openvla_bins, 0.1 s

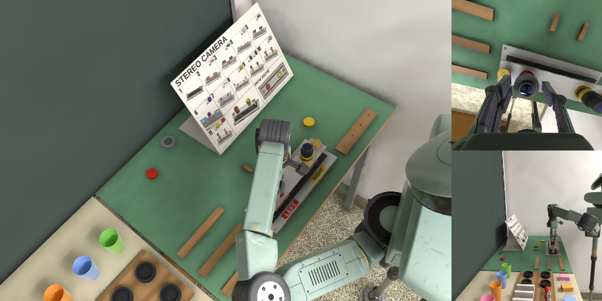R 142 92 1192, 11 53 84, 42 -79 45, 58. Base. Camera 2007, -11 -53 -84

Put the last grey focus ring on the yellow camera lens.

128 126 125 128 128 128 123 128 128 128
